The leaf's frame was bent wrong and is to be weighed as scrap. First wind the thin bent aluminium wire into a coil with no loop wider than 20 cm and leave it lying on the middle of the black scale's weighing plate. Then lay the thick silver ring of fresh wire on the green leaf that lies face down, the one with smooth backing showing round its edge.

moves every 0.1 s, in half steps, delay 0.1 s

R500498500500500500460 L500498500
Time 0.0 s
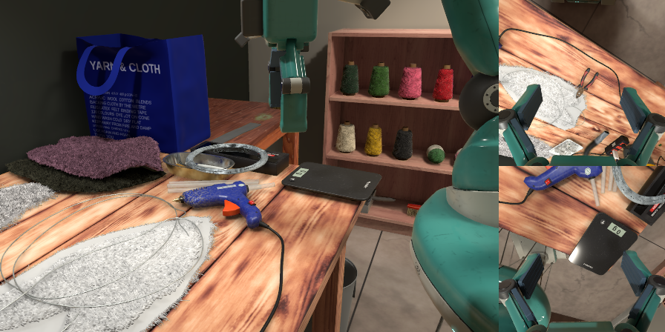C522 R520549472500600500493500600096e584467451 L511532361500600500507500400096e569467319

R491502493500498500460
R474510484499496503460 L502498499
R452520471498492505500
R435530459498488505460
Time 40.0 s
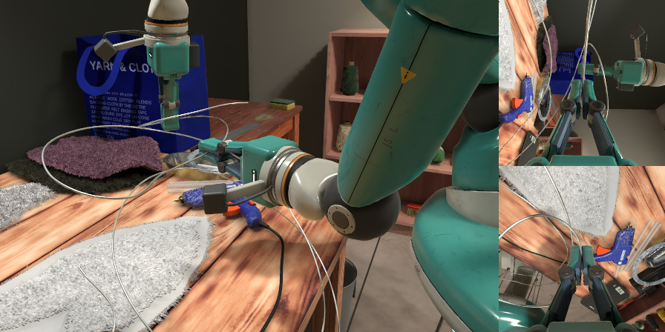C522 R467546415492599510459488590001e542484425 L488547380431501572501400502001e548483311

hold
hold
R501498502
hold
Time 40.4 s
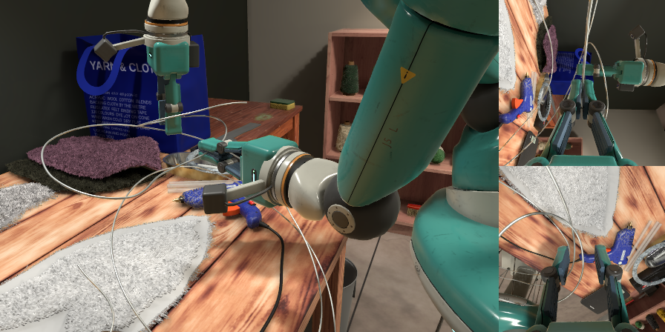C522 R467546415492599510459488590034e542483425 L488547380431501572501400502001e548483311

hold
hold
hold
hold
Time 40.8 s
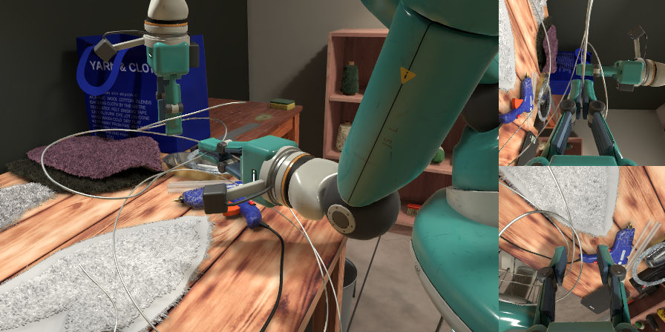C522 R467546415492599510459488590040e542484426 L488547380431501572501400502001e548483311

hold
hold
hold
R504482499500502500504
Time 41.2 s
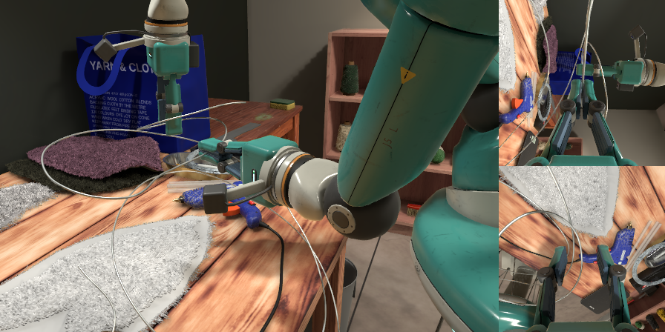C522 R467546415492599510459488590040e542484425 L488547380431501572501400502001e548483311

R504466499502504499500
R504448499
R504436499500502500500
R509438496498514501500
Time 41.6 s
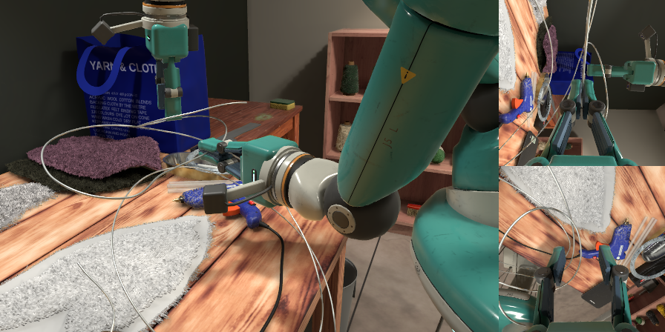C522 R467538415493599511461487591044e542483424 L488547380431501572501400502001e548483311

R519452495496532501500
R535472491493560503500
R548490485489584504500
R554498483489594504500
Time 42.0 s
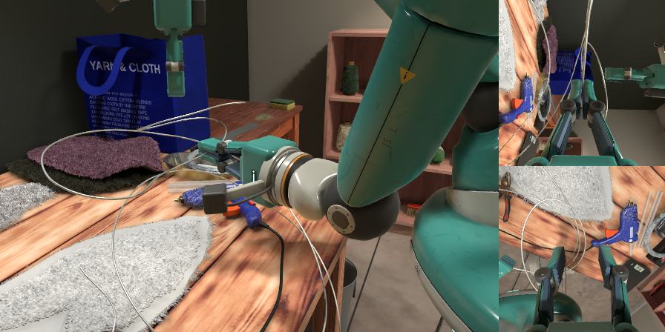C522 R473530413494599508494491599044e545480424 L487547380431501572501400502001e548483311

R553500481490596502500
R551500482489596500500
R552504484489594500500
R544520487493580498500
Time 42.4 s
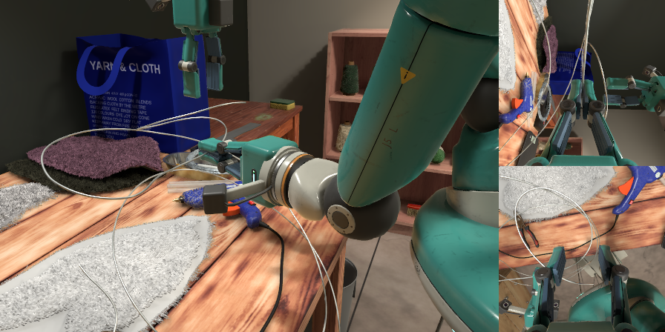C522 R484531409497600504562499579044e554473427 L487547380431501572501400502001e548483311

R532538489495560498500
R517554495497534499500
R506560500497514499500
R503550501
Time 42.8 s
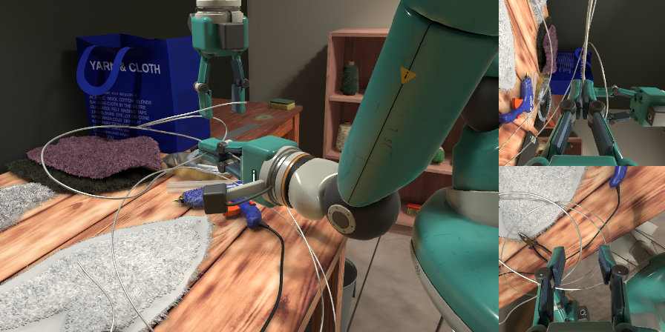C522 R490541407499600502587500550044e558471430 L488547380431501572501400502001e548483311

R502534499
R502516499
hold
hold
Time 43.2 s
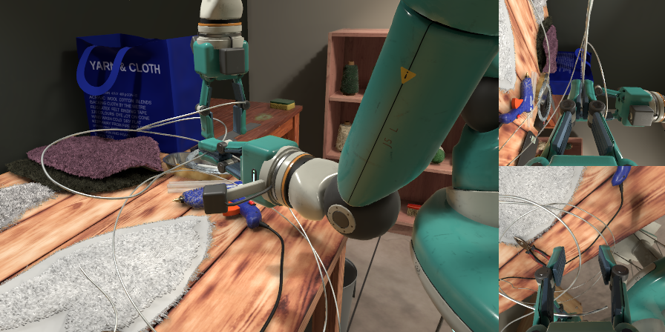C522 R490547407499600501587500549044e557472430 L488547380431501572501400502001e548483311

hold
hold
hold
hold
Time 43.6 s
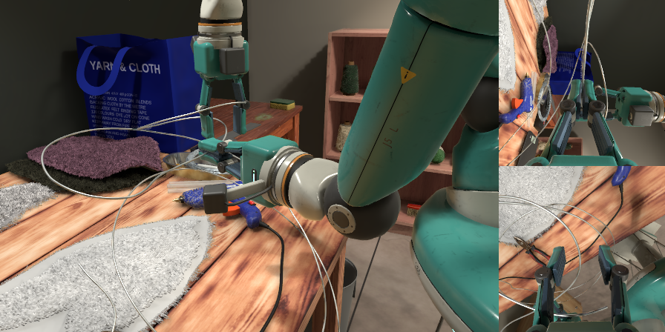C522 R490547407499600501587501549044e557472430 L488547380431501572501400502001e548483311

hold
hold
R500492500501502502460
R497488499501504502460
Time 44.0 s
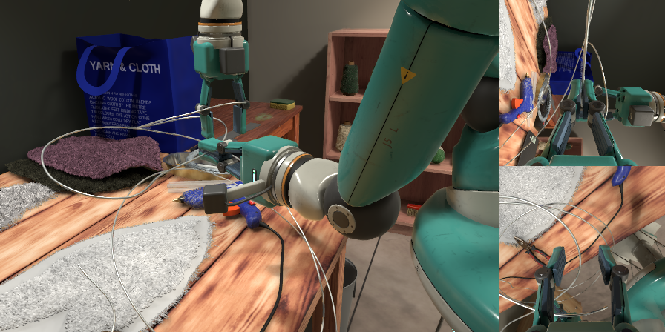C522 R490547407499600501587501549044e557472430 L488547380431501572501400502001e548483311

R497490499500502500460
R500496500500500500461
hold
hold
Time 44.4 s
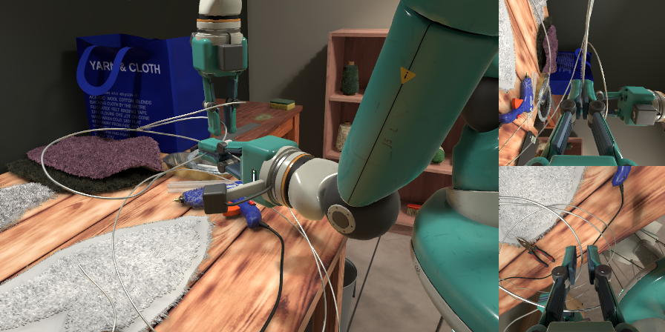C522 R489546407498600501588501548014e557472430 L488547380431501572501400502001e548483311

hold
R502498499
hold
hold
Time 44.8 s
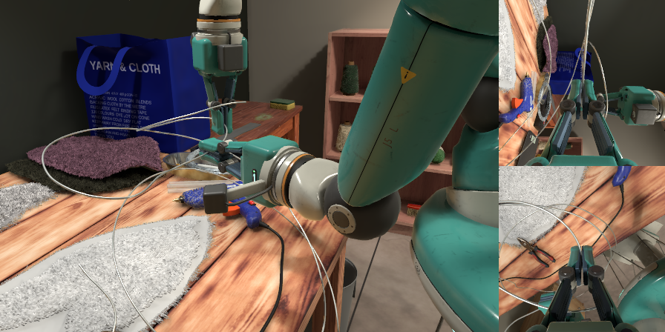C522 R489546407498600501588501548001e557472430 L488547380431501572501400502001e548483311

hold
R507504502499506498500 L496502501500504500500
R510514503498510494500 L494512502499510498500
R510538503496512495500 L493536505498514494500
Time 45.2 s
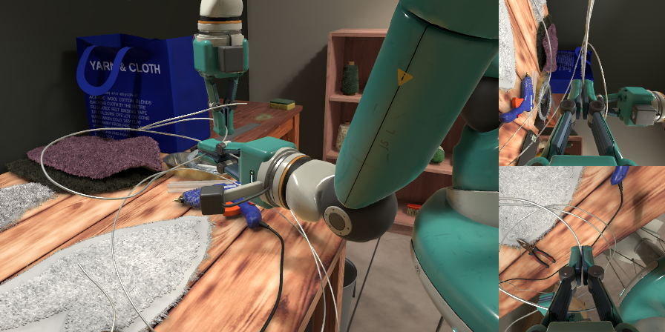C522 R490547408499600501589500545000e557472430 L487548380432501574501400502001e548484311

R510560503496514495500 L493556505498516494500
R508566503499514496500 L495566504499514496500
R507568502499510496500 L497566503497510497500
R506568500 L499566503
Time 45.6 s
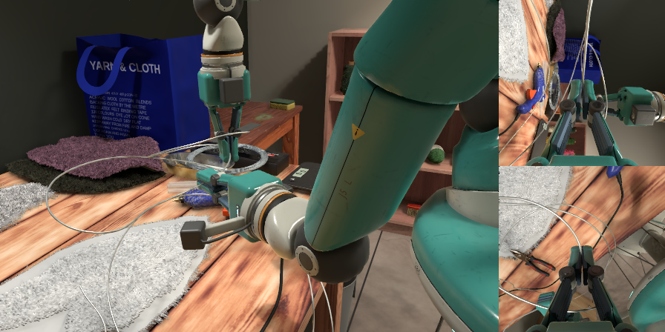C522 R491558408502600499593498537000e554474431 L486559381440504580498400504001e541492309

R504564500500502500500 L500564500
R503552501 L500552500500500500500
R502536499 L500536500
R502516499 L502516499
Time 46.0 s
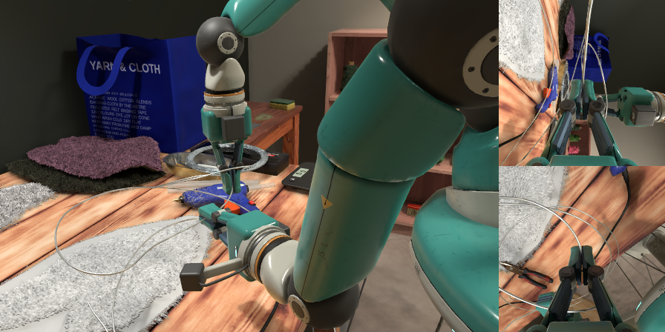C522 R492574408503600498594497534000e548478431 L485574381443505582497400505001e534504309

hold
hold
hold
hold
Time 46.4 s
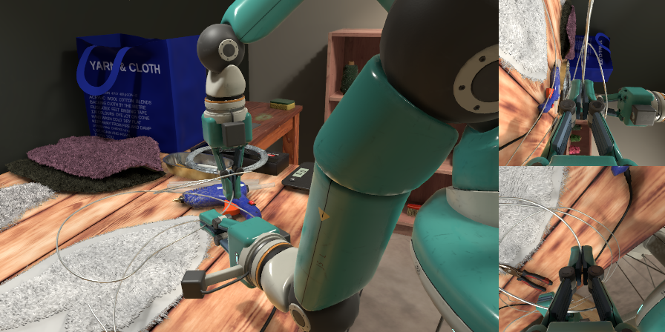C522 R492575408503600498594498534000e547479431 L486576381442505582497400505001e533506309

L500498500500500500513
hold
hold
hold
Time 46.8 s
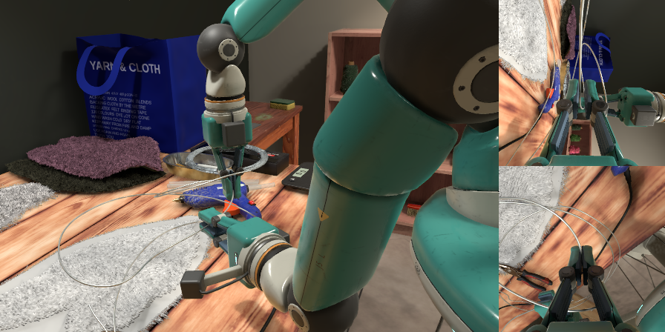C522 R492575408503600498594498534000e547479431 L485576381442505582497400505012e533506309

hold
hold
hold
R510498509 L498496494500498500500
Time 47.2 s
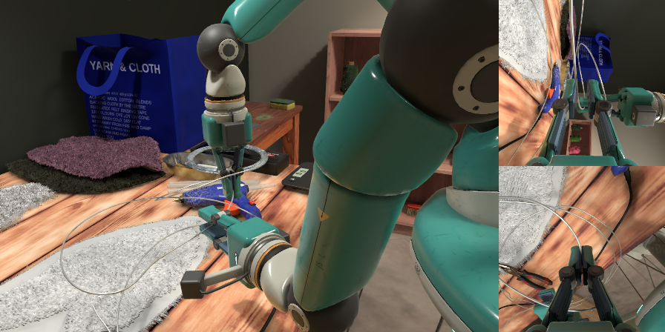C522 R492575408503600498594498534000e547479431 L485576381442505582497400505014e533506309

R517500517498502501500 L494498485502496499500
R518500508498504501500 L484498465503494501500
R516500492499506498500 L473498448503492503500
R515500479501508497500 L468498441503490503500
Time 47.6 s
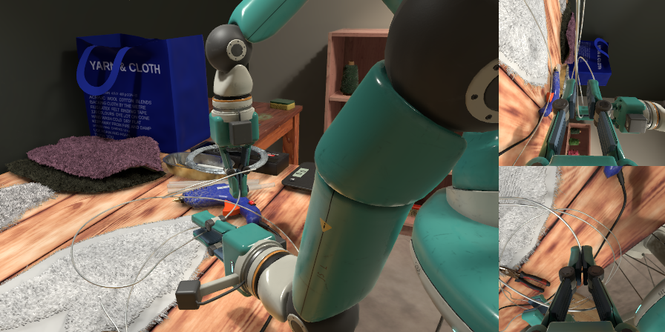C522 R495576410503600497595498532000e549478433 L483576376440504580498400503014e533507307

R518502476499510498500 L468498441503490503500
R530502478500516500500 L472498444503490503500
R539500478500522500500 L473498448503490503500
R541498488501518497500 L482498464
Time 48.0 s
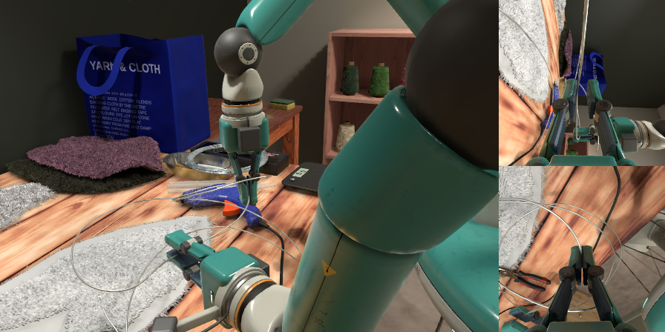C522 R500577405504600497597497522000e551477431 L476576363434501575499400501014e533509299

R535496501499514498500 L492498484
R519496505 L499498496500498500500
R507498502500502500500
R502498499
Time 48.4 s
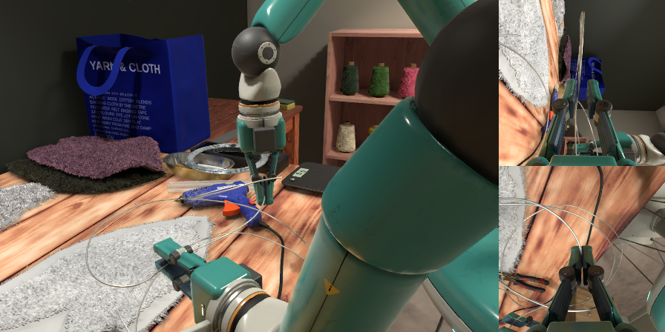C522 R506576404504600497599496514000e554474432 L474576360432500573500400500014e534510296

hold
hold
hold
L500496500
R497498503500498500500
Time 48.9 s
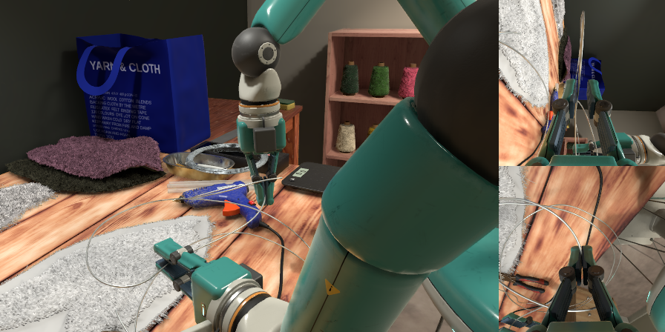C522 R506576404504600497599496514000e554474432 L474576360432500573500400500014e534510296

R489498515500492500500 L500496500500502500500
R483498528500484500500 L504496499500506500500
R478502543498476501500 L513498495501514502500
R481506550496472501500 L522498489501522502500
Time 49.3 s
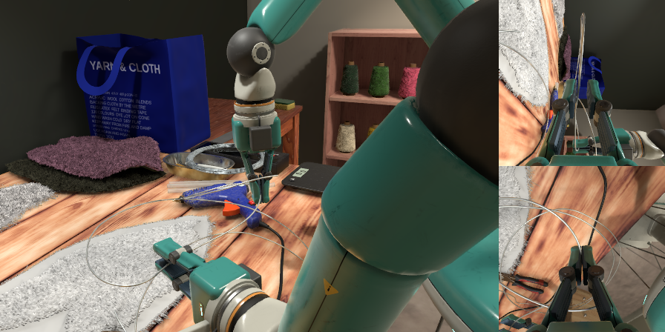C522 R504577407505600497598496520000e553475433 L474576360434500575500400500014e534510295

R489506547496474501500 L529498486500530500500
R496506538496478501500 L535496486500536500500
R495508532496478501500 L537496485500538500500
R489510528497474503500 L535498484500538500500
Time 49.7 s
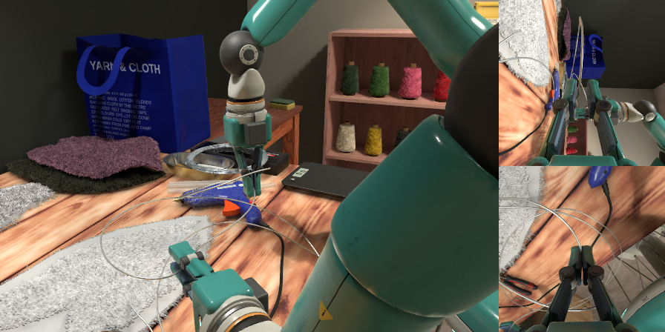C522 R501579417505600495592498539000e553477438 L480576357451500587500400500014e535512289

R480510525497470503500 L534498487500538500500
R468510521497468503500 L532498488500534500500
R457508517497464503500 L528498489500528500500
R451506511497464503500 L522498491500524500500
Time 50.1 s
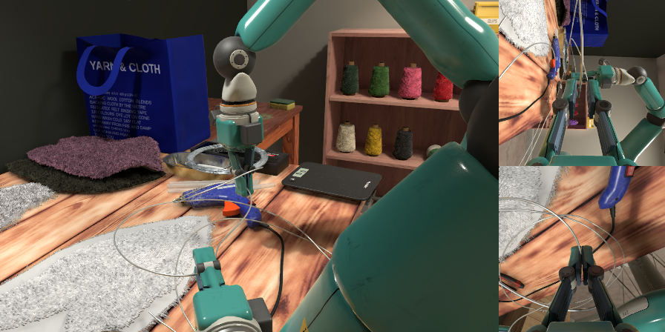C522 R496581423504600493581501558000e550480441 L487576354476500597500400500014e536514285

R444502505497464503500 L515498494500516500500
R445500502497468503500 L509498496500510500500
R457500500499476503500
R471500498501484504500 L504496500
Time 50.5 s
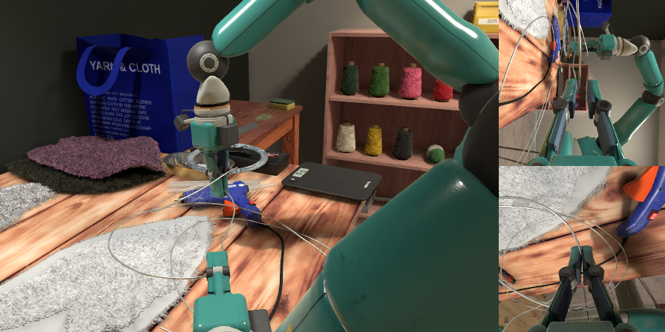C522 R485583424504600492565504576000e542487440 L490577352489500599500400500014e536516285

R487498499501492502500
hold
hold
hold
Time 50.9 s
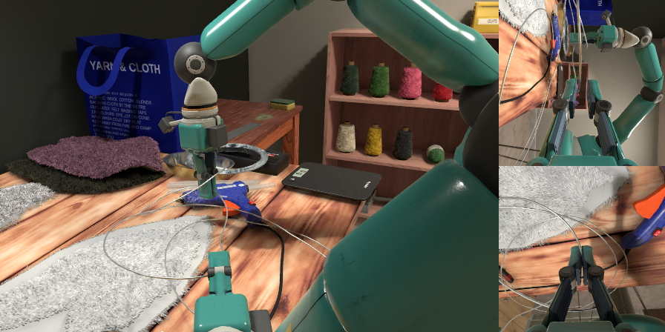C522 R480583424504600492557504582000e540490438 L491576352490500599500400500014e536516285

R502496499
hold
L500498500
R509498501499500503500 L497498499
R518498502 L495496498
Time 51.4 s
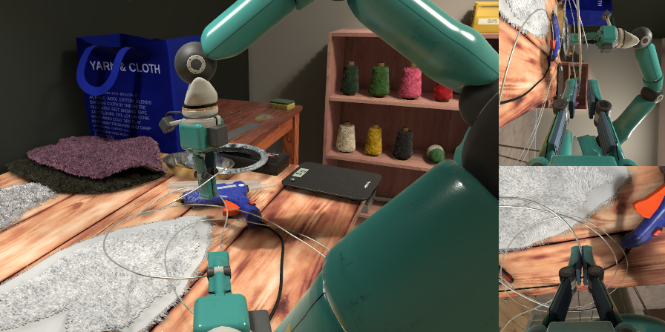C522 R480583424504600492557504582000e540489439 L491576352490500599500400500014e536516285

R521496505 L492496497
R519496505 L492498497
hold
R504498500
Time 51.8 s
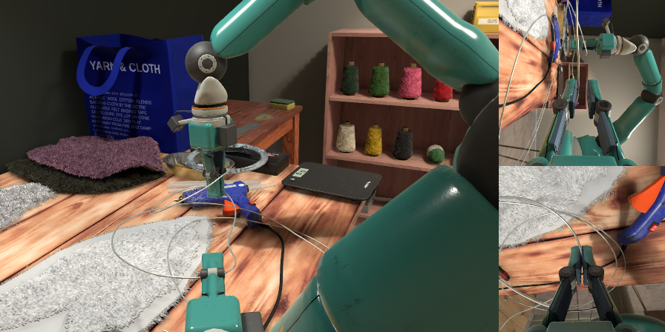C522 R484583425503600492557505582000e543487440 L489577352490500600500400500014e535517285

hold
hold
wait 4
L500496500500502500486
hold
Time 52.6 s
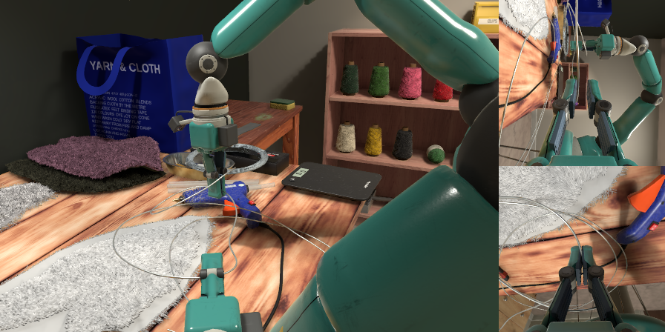C522 R484583425503600492557505582000e543487440 L489576352490500600500400500014e535517285

hold
hold
hold
hold
